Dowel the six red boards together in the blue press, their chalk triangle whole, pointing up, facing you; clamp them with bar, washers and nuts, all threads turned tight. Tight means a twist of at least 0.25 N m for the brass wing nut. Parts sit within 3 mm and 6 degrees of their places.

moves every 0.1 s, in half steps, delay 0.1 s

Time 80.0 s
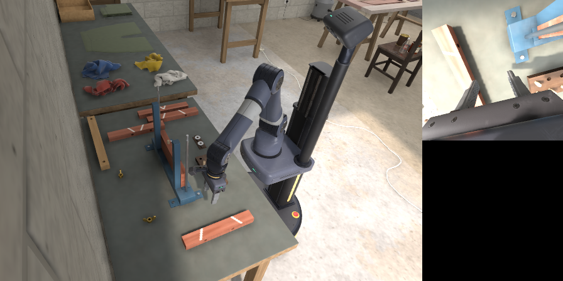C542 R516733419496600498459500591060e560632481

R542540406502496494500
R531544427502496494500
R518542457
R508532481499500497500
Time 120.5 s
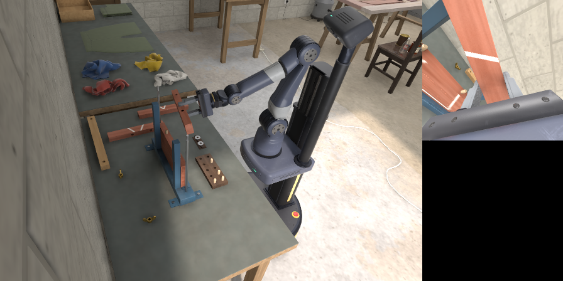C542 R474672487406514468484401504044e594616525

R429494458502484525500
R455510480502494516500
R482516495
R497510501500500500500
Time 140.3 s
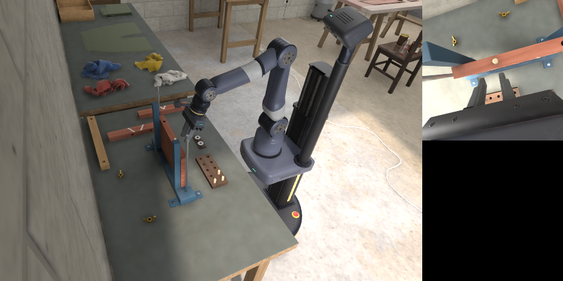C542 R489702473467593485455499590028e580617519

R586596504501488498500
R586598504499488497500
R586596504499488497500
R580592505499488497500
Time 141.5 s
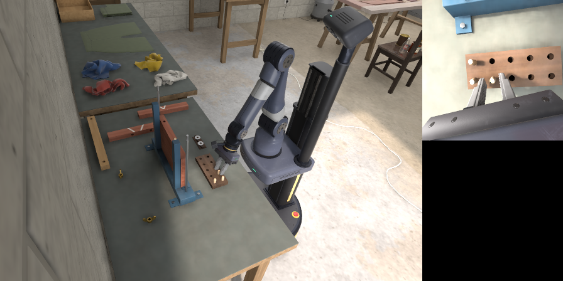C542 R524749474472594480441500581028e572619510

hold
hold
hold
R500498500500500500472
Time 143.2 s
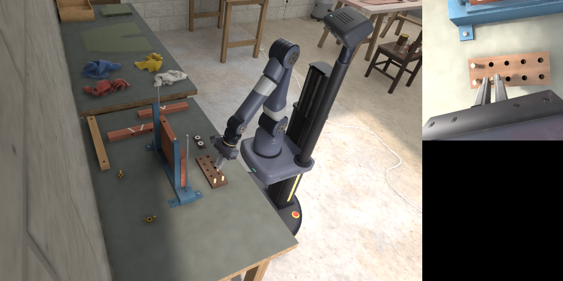C542 R520738476472594482444500583011e581617518

R424426532502520501500
R415420538502520501500
R410416542502520501500
R411416545502520501500
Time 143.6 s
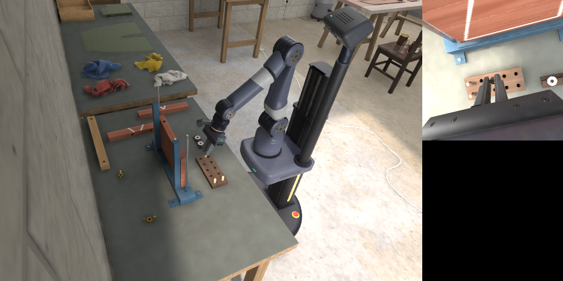C542 R502721483470594486457499590011e584616521

R411416545502520504500
R410416546502520504500
R408418550501520503500
R407424551499520502500
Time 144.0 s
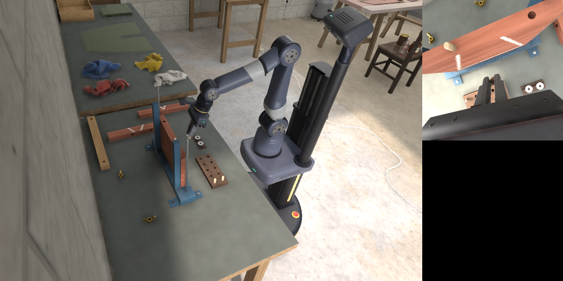C542 R483703493467594491470498595011e579617520

R408434550498520503500
R413450546499520502500
R423470538500516500500
R439494527498512499500
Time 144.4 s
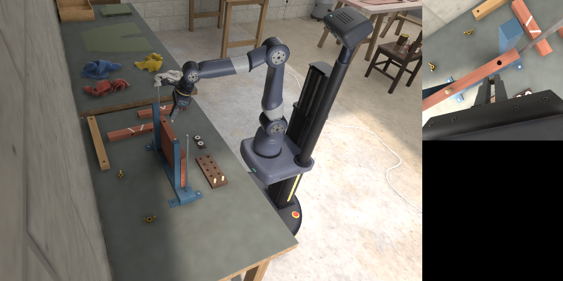C542 R464692503466594495484499599011e567619520

R462508518498508499500
R483512508
R496508502
R503506499
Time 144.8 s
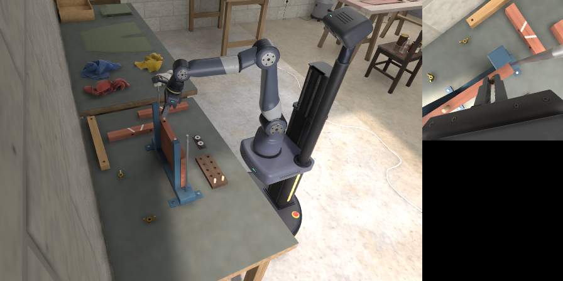C542 R459694505466594496487500599011e562621519

hold
hold
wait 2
R500504500
R500508500
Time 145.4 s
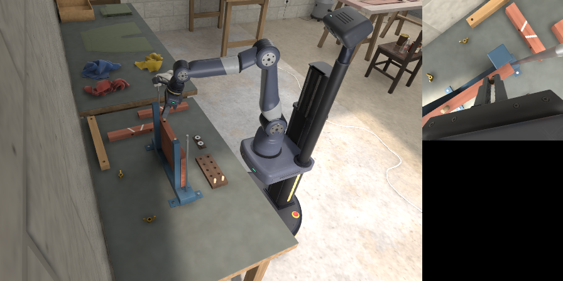C542 R459694505466594496487500599011e562621519

R500510500
R501510503
R501510503
R502510501
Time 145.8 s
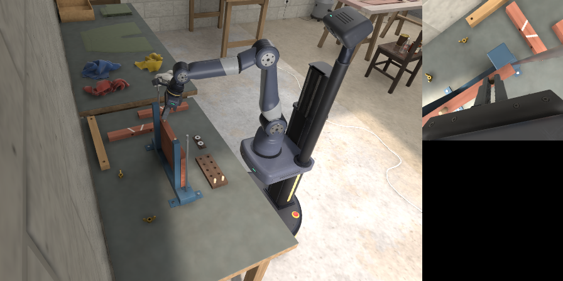C542 R459697505466594496487500599011e561621519

R500510500
R500510500
R500510500
R500510500
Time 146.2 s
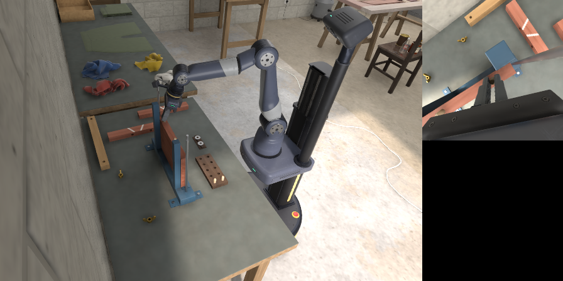C542 R459699505466594496487500599011e560621519

R500510500
hold
R500502500
hold
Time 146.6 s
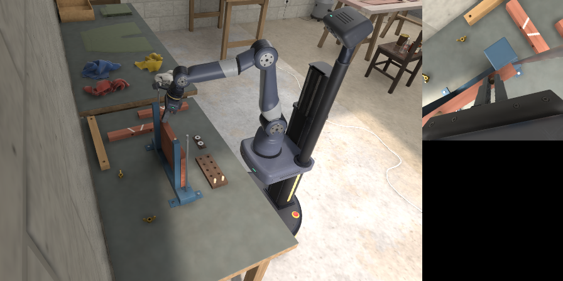C542 R459701505466594496487500599011e560621519

hold
R500500500500500500540
R500500500500500500540
R500500500500500500540
R502498501500500500540
hold
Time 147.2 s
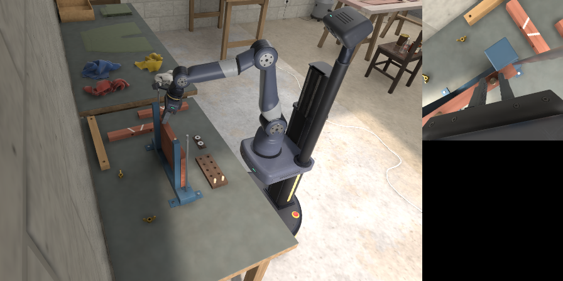C542 R459701505466594496487500599035e560621519

hold
R501494503
R502484501
R502468501
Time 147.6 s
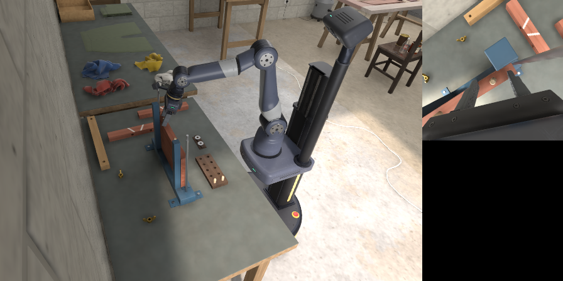C542 R459700505466594496487500599061e560621519

R503456507
R518468535497496493500
R532492569494490484500
R526516596495488482500
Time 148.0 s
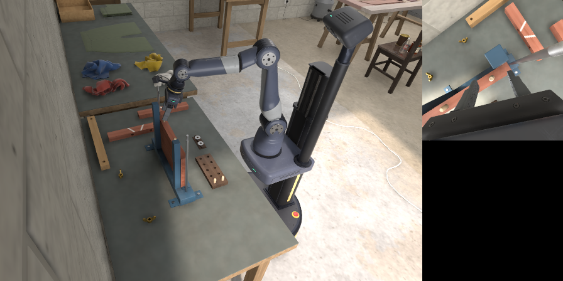C542 R461693510470595494485502599061e563620522

R506534607498486484500
R483552606499486487500
R463562597499486490500
R437568581503486492500
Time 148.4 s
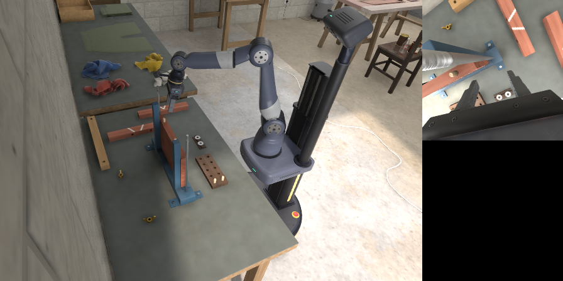C542 R460702533481597489475506597061e551625529

R420570560503488495500
R408574542504488498500
R402574529504490501500
R397576519504490501500
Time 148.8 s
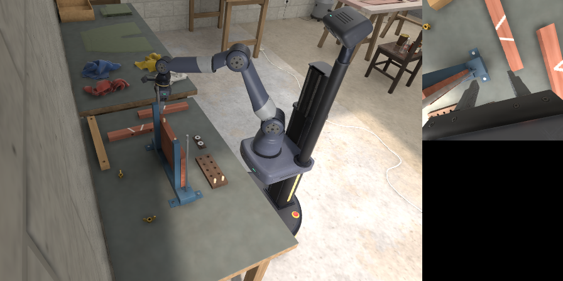C542 R443718545486598489466506594061e529639535

R397576511505490503500
R406574508507492504500
R418570504507494504500
R442562501504496505500
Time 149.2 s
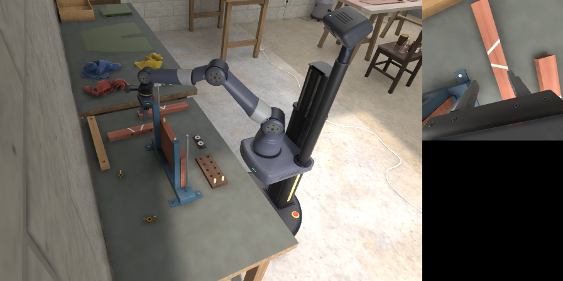C542 R422734548486599491460502592061e511662537

R465552499502498504500
R482534498
R495518497
R501506498
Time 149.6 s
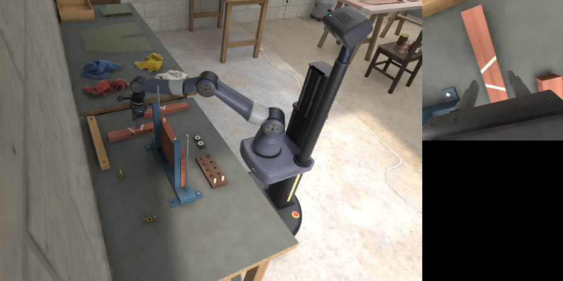C542 R416745548485599492458501591061e507670538

hold
hold
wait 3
R504496498
hold
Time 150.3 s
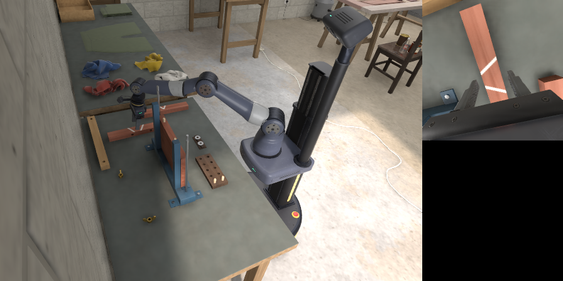C542 R416745548484598493458500591061e507670537

hold
hold
R503502499
R503508499
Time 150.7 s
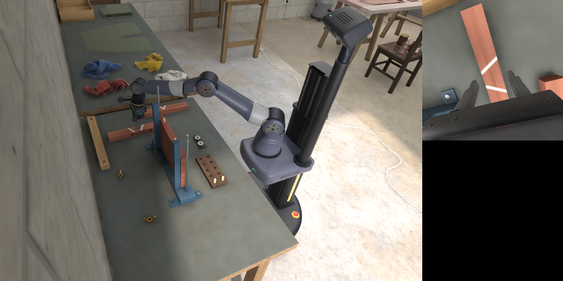C542 R416745548484598493458500591061e507669537

R503520499
R503530499
R503536499
R503534499500498500500
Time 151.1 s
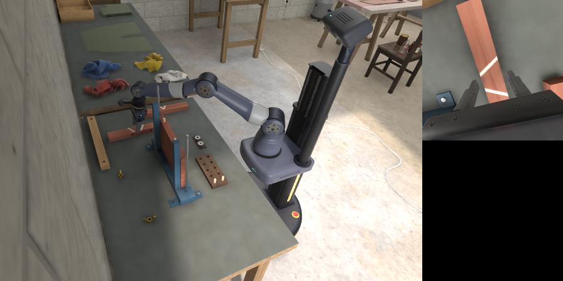C542 R416751548484598493458500591061e506671537

R503528499
R503516499
R502506501
hold
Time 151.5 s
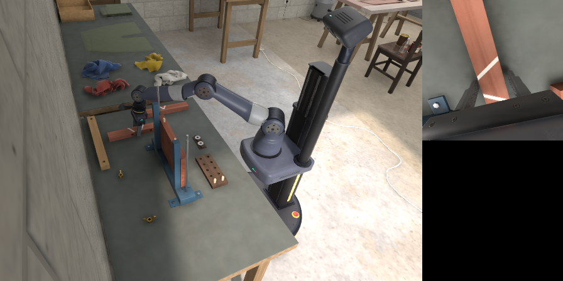C542 R416756547485598492458500591061e506673538

hold
hold
R503496499500500500460
R503498499500500500460
R501498498500500500460
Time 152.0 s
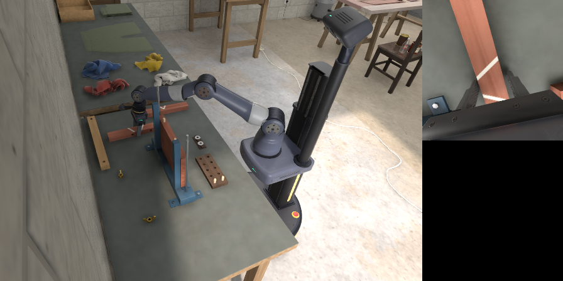C542 R416756548485599492458500591049e506673538

R501498498500500500460
R502498501502500501490
R502498501502500501490
R502494501500500500490
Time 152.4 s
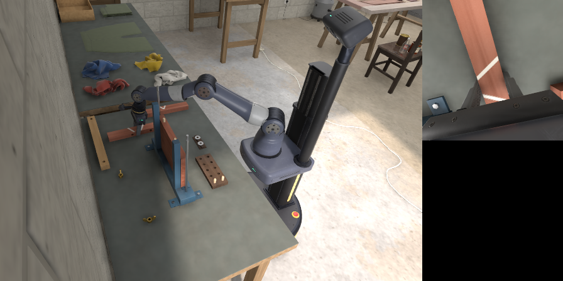C542 R416756547484599493458500591044e506673537

R503486499
R503468499
R503448499
R492428495497508508500
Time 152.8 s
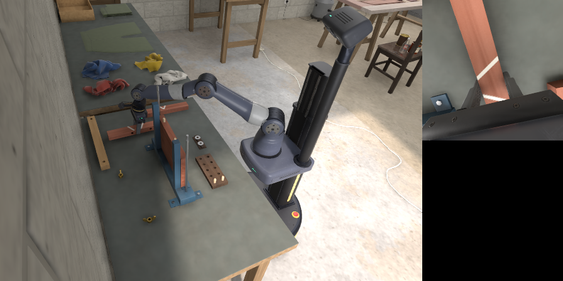C542 R416750547485599493458500591044e507670537

R474414488492522519500
R461400479487532527500
R454388472483538534500
R451380468480540537500
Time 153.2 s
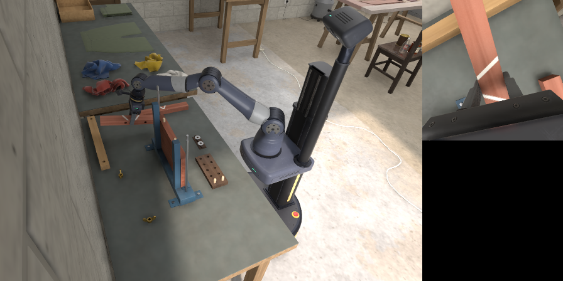C542 R408730543465593490478502598044e512660536

R453374467476542540500
R456372464474540540500
R465370463472538539500
R478370457469536537500
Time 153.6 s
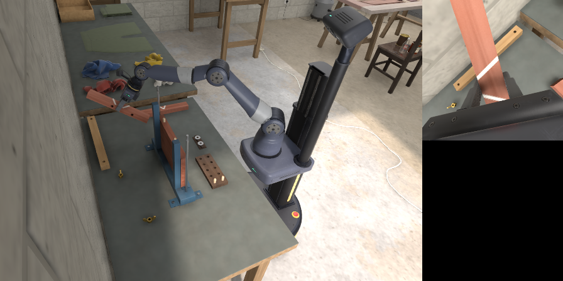C542 R398703536437577489506519598044e520648532

R494376451468532534500
R512380438468528531500
R532394430467524529500
R549408422465520527500
